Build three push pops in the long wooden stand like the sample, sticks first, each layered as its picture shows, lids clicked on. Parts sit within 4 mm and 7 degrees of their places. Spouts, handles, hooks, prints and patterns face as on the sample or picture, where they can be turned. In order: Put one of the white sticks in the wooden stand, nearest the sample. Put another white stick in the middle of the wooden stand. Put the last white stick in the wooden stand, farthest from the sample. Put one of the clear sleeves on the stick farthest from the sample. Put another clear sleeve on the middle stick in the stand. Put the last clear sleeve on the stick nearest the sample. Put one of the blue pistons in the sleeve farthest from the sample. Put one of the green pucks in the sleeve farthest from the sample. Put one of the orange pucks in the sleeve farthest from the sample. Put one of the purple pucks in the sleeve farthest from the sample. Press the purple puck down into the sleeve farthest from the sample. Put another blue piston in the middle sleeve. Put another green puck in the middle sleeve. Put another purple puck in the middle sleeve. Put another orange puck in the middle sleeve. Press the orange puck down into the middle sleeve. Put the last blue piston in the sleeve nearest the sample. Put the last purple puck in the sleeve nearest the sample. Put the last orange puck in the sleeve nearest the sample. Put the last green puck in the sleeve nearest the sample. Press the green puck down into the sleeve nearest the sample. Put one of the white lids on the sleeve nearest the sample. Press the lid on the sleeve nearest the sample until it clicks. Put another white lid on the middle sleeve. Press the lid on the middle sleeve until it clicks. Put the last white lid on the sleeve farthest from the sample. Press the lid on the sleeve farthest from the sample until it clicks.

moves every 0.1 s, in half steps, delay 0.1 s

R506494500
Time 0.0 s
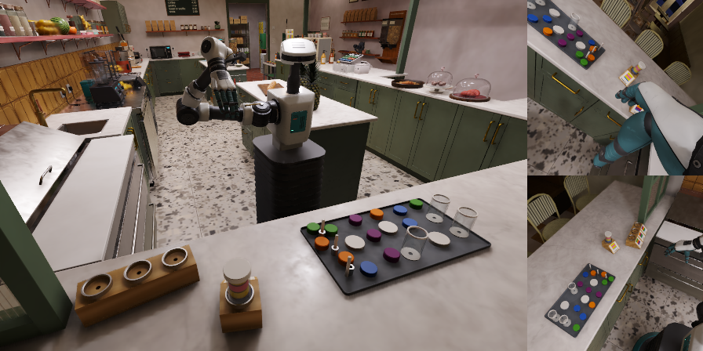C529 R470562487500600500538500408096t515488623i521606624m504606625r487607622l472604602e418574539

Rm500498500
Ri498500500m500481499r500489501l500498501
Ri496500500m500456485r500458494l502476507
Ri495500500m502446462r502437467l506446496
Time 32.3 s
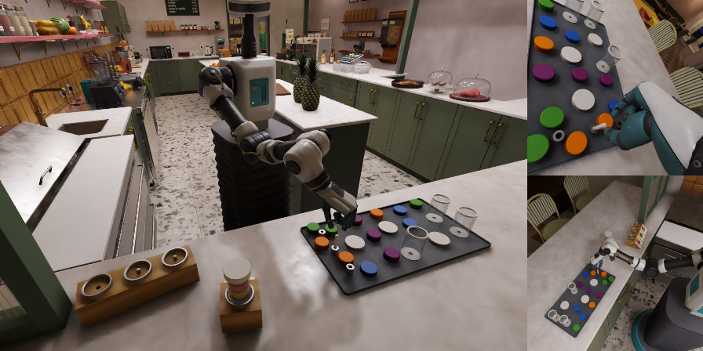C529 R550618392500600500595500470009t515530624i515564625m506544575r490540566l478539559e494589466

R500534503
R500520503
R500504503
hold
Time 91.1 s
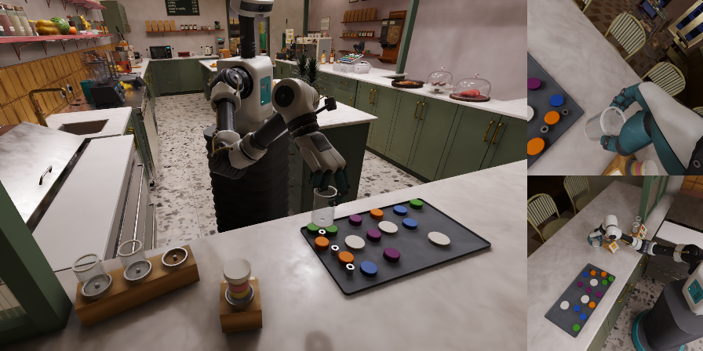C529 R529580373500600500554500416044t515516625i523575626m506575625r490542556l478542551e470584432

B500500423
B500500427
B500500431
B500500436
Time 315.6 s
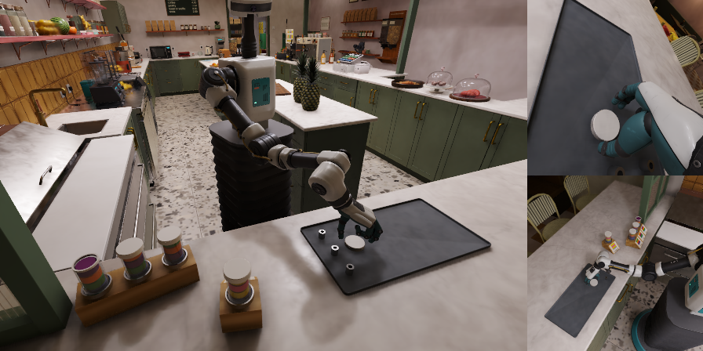C529 R567636400500600500599500486068t515505625i523589625m507589626r490541566l478539559e501591468

R500520503
hold
hold
Rt500501500i500498500m499499500
Rt500506500i500496500m499496499r500500498l500501498
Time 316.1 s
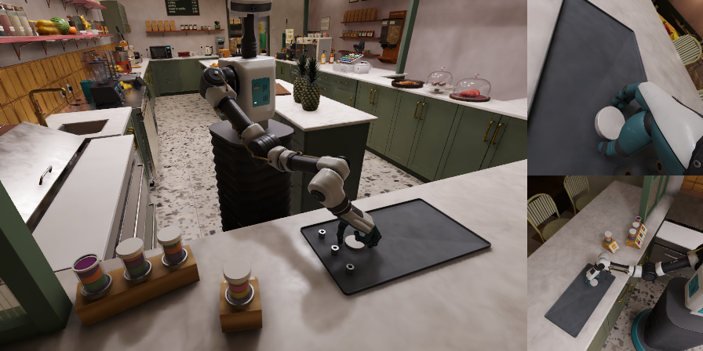C529 R567639400501600500599500486068t515505625i523589625m507588626r490541566l478539559e501592468

Rt501511500i500494500m500494499r500500497l501500497
Ri500496500m500496499r500500497l501501497
R501500504t500495499i500504500m500504500r500500502l500500502
Rt499490499r500500502l500500502
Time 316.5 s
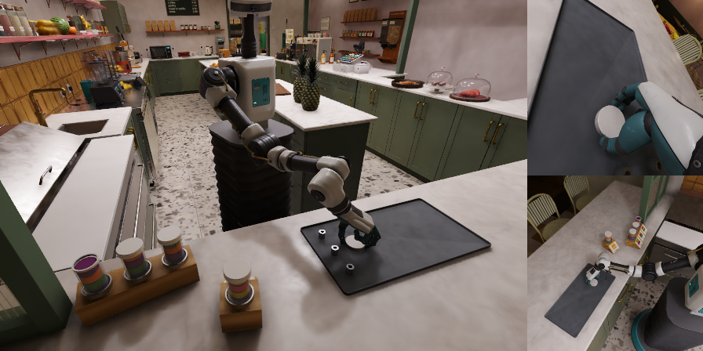C529 R567639400500600500599500486055t516513625i523583625m506583625r490541563l479540557e501592468

Rt499489499r500500502
Rt500492500r500500501l500500501
Rt500497500
Rt500506500i500495500m500495500
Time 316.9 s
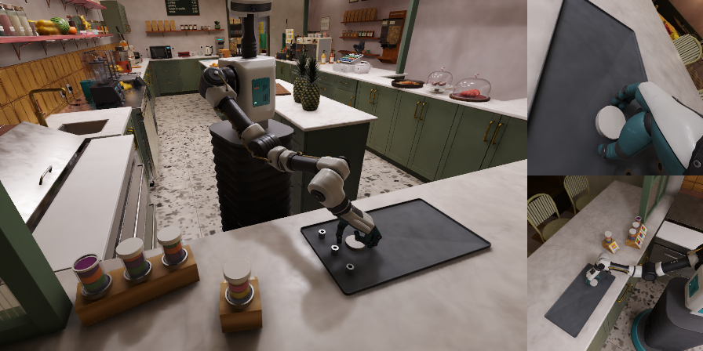C529 R567640400500600500599500486072t515501624i523588625m506588625r490541566l478539559e501592468

Rt500506500m500495501
Rt500506500i500495500m500495500
Rt500506500i500495500m500495500
R500498503t500506500i500495500m500495500
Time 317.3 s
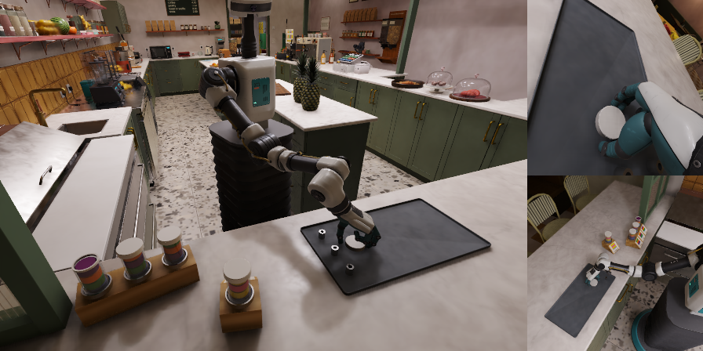C529 R567640400501600500599500486062t515507624i523583625m506583625r490541566l478539560e501592468

Rt500506500i500495500m500495500
Rt500505500i500495500m500495500
Rt500501500i500495500m501500500
Ri501500500
Rt501510500i500497500m500496500r500500499l501500499
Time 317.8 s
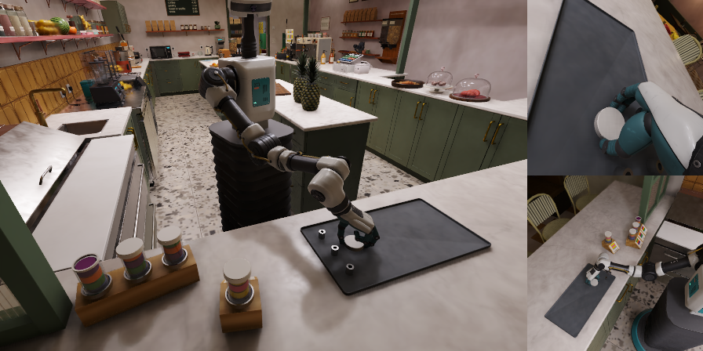C529 R567639400500600500599500486053t515510624i524578626m506579625r490541566l478539560e501592468

Rt501519498i499493499m499492498r500500497l501500497
Rt501524496i499489498m499489497
R497488503t501522497r500500497l501500497
R493472501t501523496i499488498m500488497r500500497
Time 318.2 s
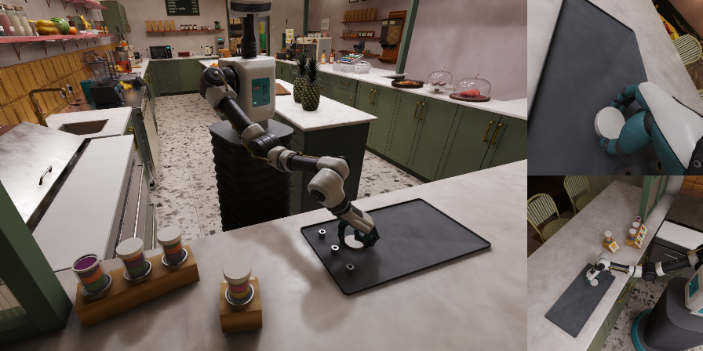C529 R567639400500600500599500486051t515512624i524578625m506578625r490541563l479539557e501592468

R476452494498506501500l500500498
R453440488500516500500r500500497l500500498
R432434483500522500500
R419436481500524500500t502523496r500501497l500501498
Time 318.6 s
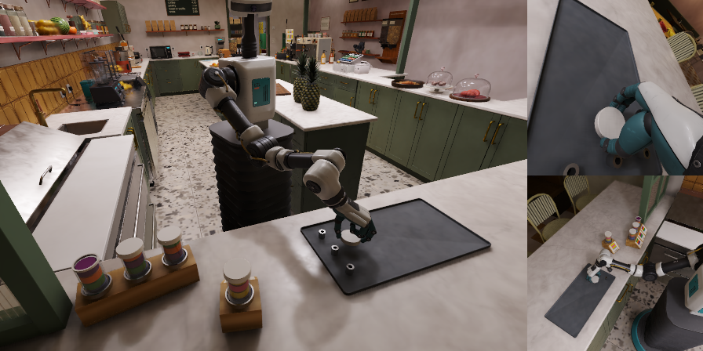C529 R561631399500600500598500481050t515513624i524577625m506578625r490540560l479539554e498595469

R414440477500526500500
R409444476501528502500
R409448476501528502500r499501498l500501499
R409450476500528500500
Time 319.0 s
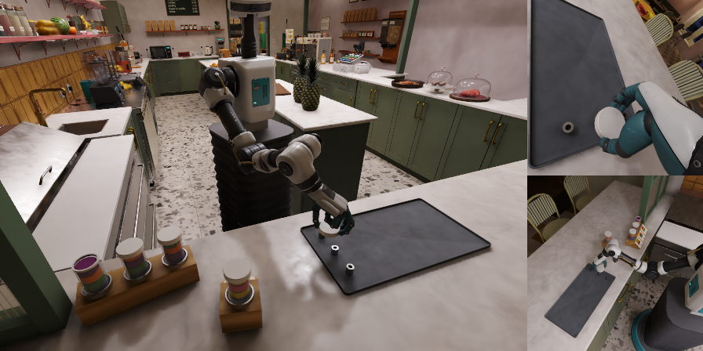C529 R543619394500600500593500462050t515513624i524577625m506578625r490541558l479540552e488600467

R407454476500528500500
R407458476501528502500
R404460475501528502500
R402462474500528500500
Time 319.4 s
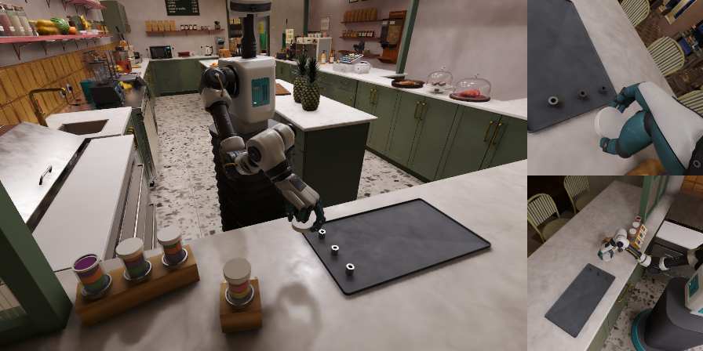C529 R522610388500600500582500443050t515513624i524577625m506578625r490542556l478541552e475603462

R401464475500530500500
R401466475500530500500
R402468474500530500500
R400472474500530503500
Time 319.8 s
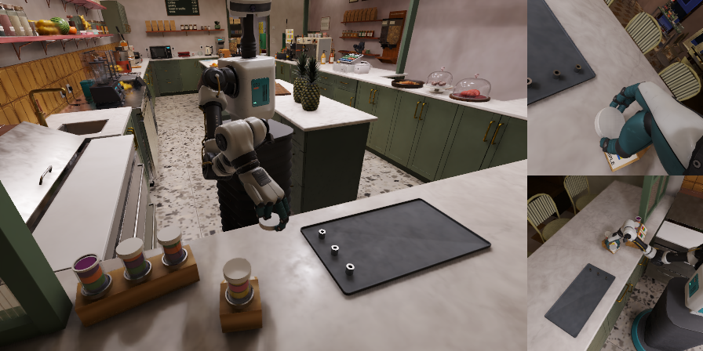C529 R501603382501600500568500427050t515513624i524577625m506578625r490542556l478541552e457602456

R401476475500528503500
R402478474500528500500
R400480474500530500500
R398482472500530500500
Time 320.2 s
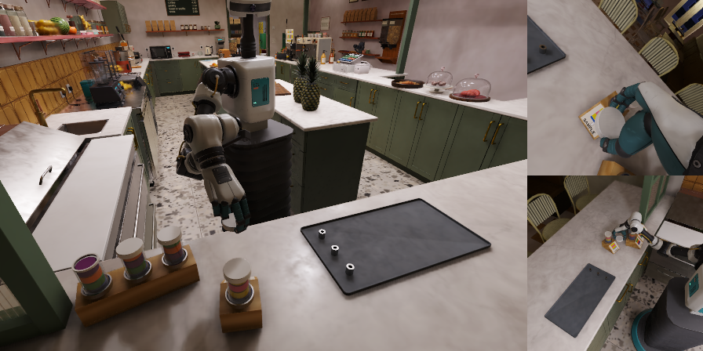C529 R479598375500600500550500414050t515513624i524577625m506578625r490542556l478541552e437597453

R400484474500530500500
R398488475500530500500
R398490475498528501500
R398492472498528501500
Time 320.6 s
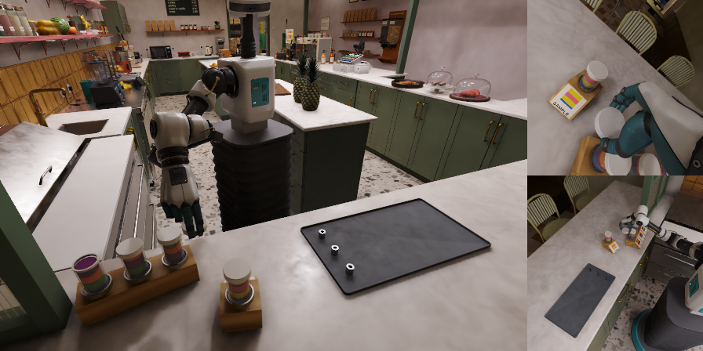C529 R457595369500600500530500404050t515513624i524577625m506578625r490542556l478541552e417587454

R398496472500528500500
R398498472500528500500
R400502474498526501500
R398504472498526501500
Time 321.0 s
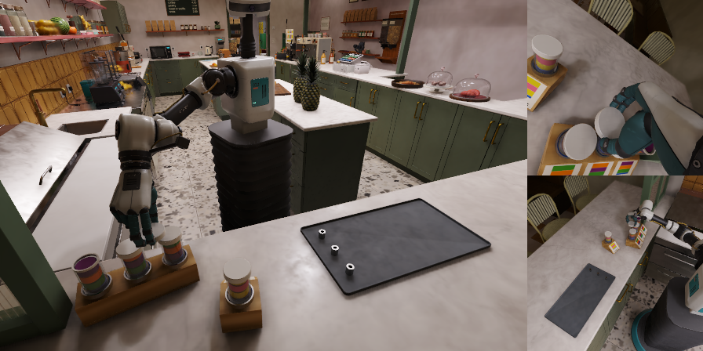C529 R434595363500600500509500400050t515513624i524577625m506578625r490542556l478541552e402575457

R398506472498524501500
R402510474500520500500
R416510478500516500500
R437506483498510501500
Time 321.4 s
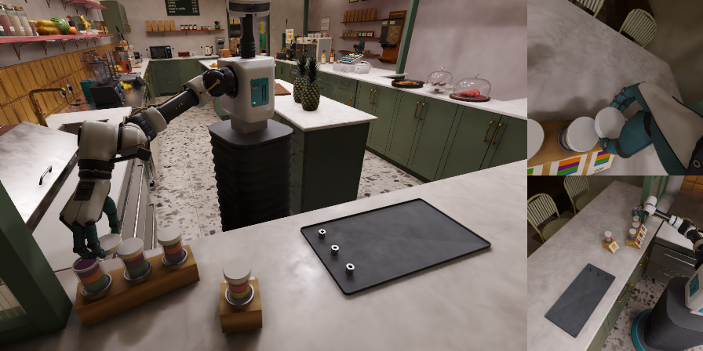C529 R412597357500600500492500400050t515513624i524577625m506578625r490542556l478541552e397569458

R461504492
hold
hold
hold
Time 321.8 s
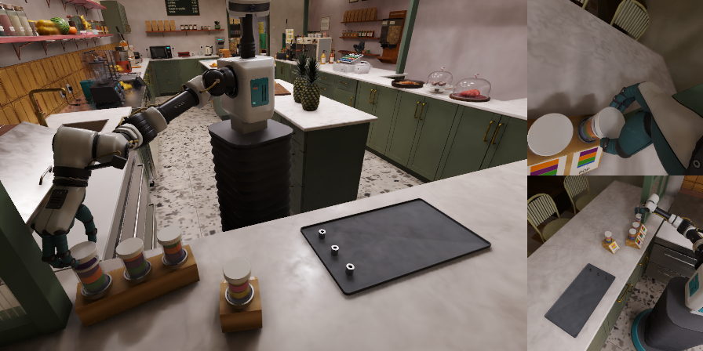C529 R402599354500600500487500401050t515513624i524577625m506578625r490542556l478541552e398568457

hold
hold
R503496503
hold
hold
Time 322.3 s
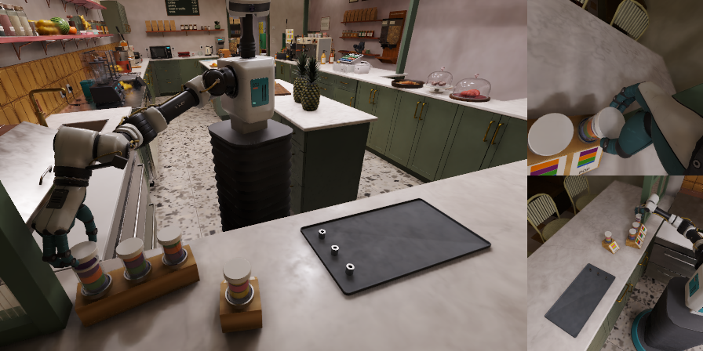C529 R403599354500600500487500401050t515513624i524577625m506578625r490542556l478541552e398569457

hold
R501508502
R499520498t503523496i498488498r500501499l500501499
R500524500
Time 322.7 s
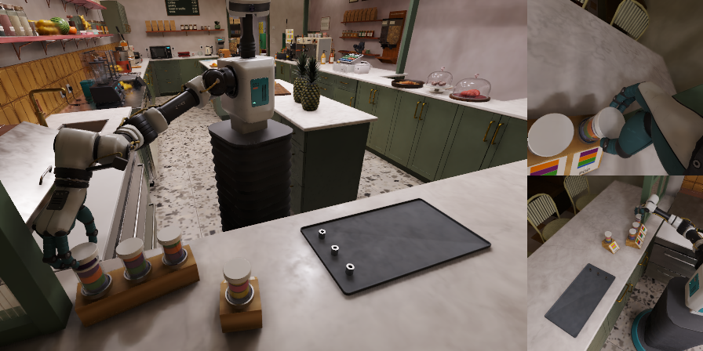C529 R403600353500600500487500401050t515513624i524577625m506578625r490542556l478541551e399569457

R501520502
R501514504
R501512504
hold
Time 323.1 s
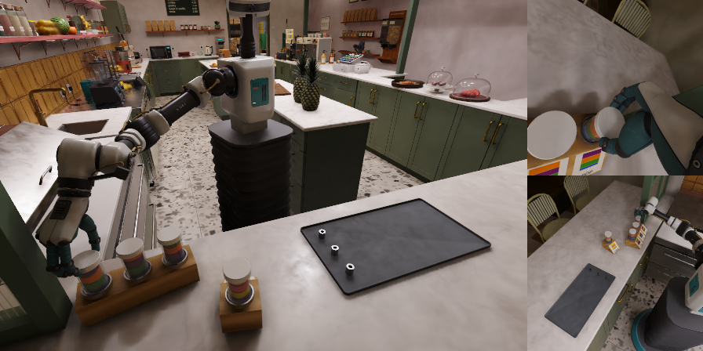C529 R403605353500600500487500401050t516512624i523577625m506578625r490543555l478542551e400572457

R501500504
Rt500523496m500489498
hold
Rt500518498i499491499m500492499
Rt500506500i500497500m500497500
Rt500499500i500501500m500501500
Rt500497500i500503500m500503500
Rt500496500i500505500m500505500
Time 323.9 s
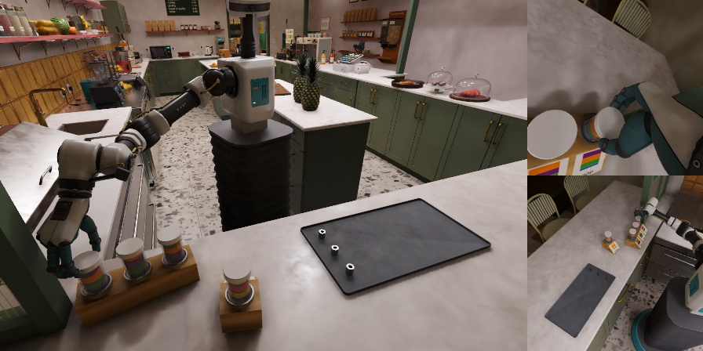C529 R402606353500600500487500401054t516511624i524579625m506579625r490543555l478542551e400572457

Rt500492500i500510500m500510500r500499504l501498503
Rt499495500i500508500m500508500l501497504
Rt499498500r500498506l500499504
R503492503m500501500r500499503l500499502
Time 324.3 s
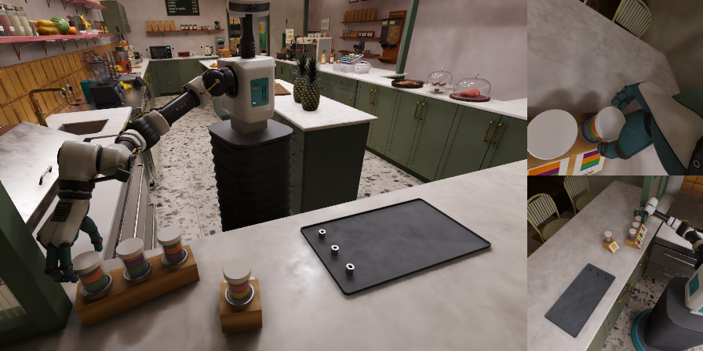C529 R402606353500600500487500401069t516504624i524588625m506588625r490542559l478540554e400572457

R503484503500498500500r500500502l500500502
R503474503500494500500r500500502
R500472497500490500500l501500502
R499476490500486500500r500500502
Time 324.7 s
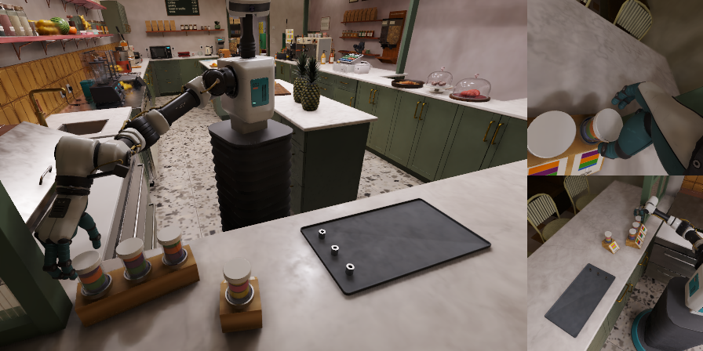C529 R403603353500600500490500400069t515504624i524589625m506589625r490541563l478540556e400571457

R500484479500484500500r500500502l500500502
R504490468500484500500r500500502l500500502
R507498465500488500500
R508502469498492501500
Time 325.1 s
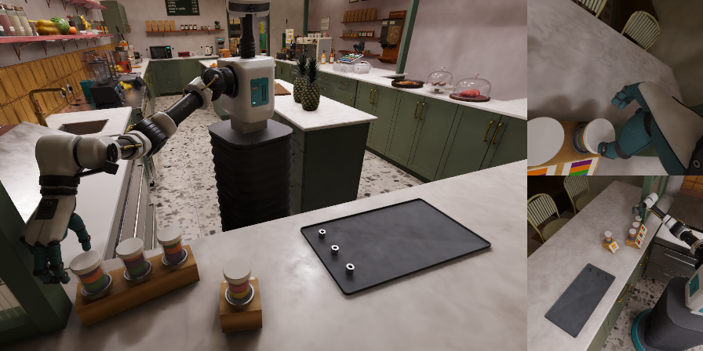C529 R402600347501600500502500400069t515504624i524589625m506589625r490541565l478539559e409572450

R505506485498496501500
R503512497
R500518503
R500526506
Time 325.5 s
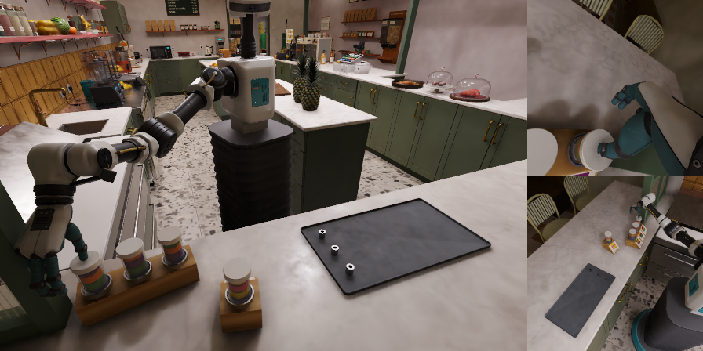C529 R403602343500600500504500400070t515504624i524589625m506589625r490541565l478539559e418570444

R501534504t499501500
R500542503
R500546500
R500550500
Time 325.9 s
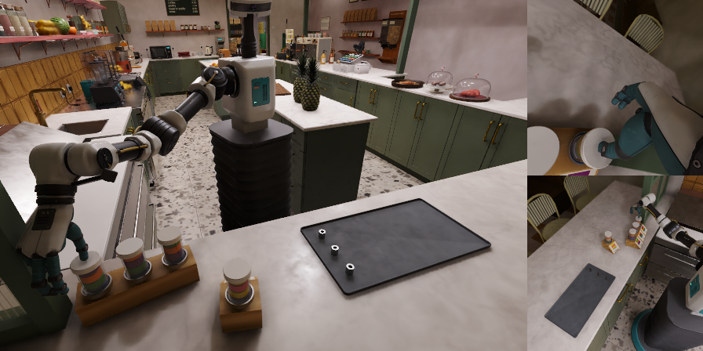C529 R403603344500600501504501400068t515506624i524589625m506589625r490541565l478539559e420569443

R502552499t499498501
R500554497
Rt499496502
hold
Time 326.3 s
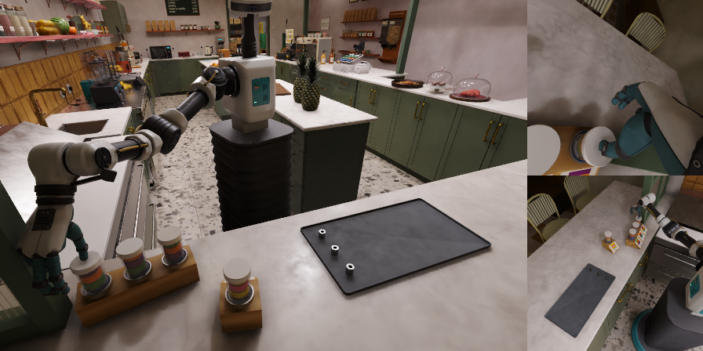C529 R403603344500600502504502400066t515508624i524589625m506589625r490541565l478539559e421568442

Rt499495501
Rt500494501
R499552496t500493500
R500540497t500493500
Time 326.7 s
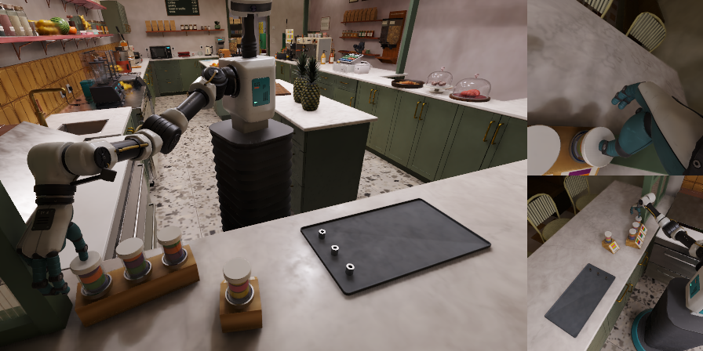C529 R403603344500600502504502400066t515508625i524589625m506589625r490541565l478539559e422567442

R500524497t500492500
R499498496t500493500
R497474497
R500456500
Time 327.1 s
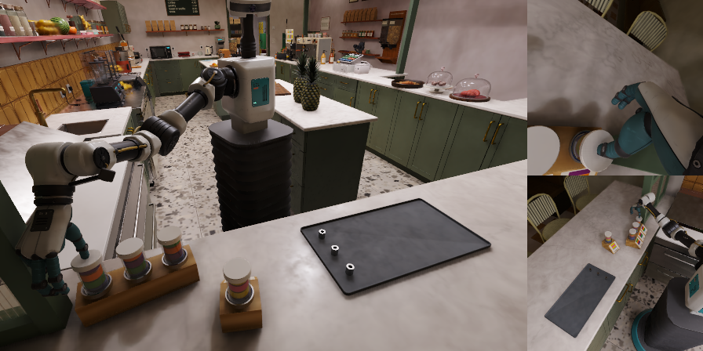C529 R403603343501600503504503400073t515501625i524589625m506589625r490541565l478539559e421568442

R502450506t500502500
R504468507t500504500
R502484506t500504500
hold
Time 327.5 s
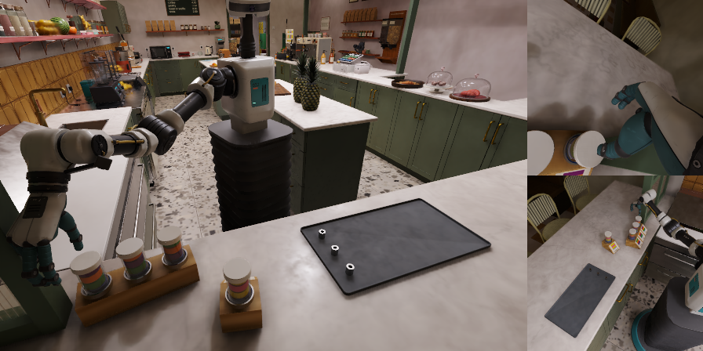C529 R403595343500600500504500400071t515503625i524589625m506589625r490541565l478539559e419567443

hold
R522496510t500493500i500508500m500508500
R550492517t500484498i500515500m500518500
R576492526
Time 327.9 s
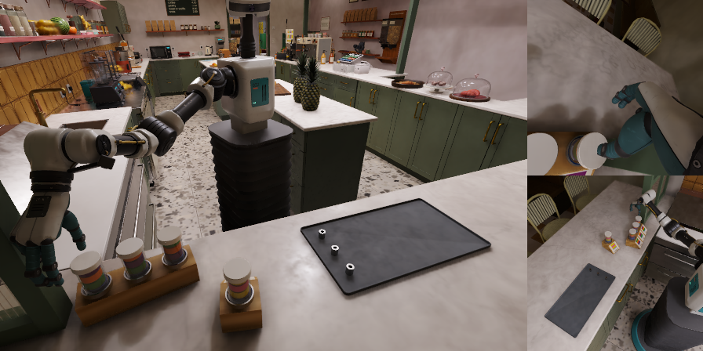C529 R406595343500600500504500400080t515500625i524594626m506594626r490541565l478539559e419568443

R594490532500498500500i500507498
R601490533
R601488531
R600490529t500499500
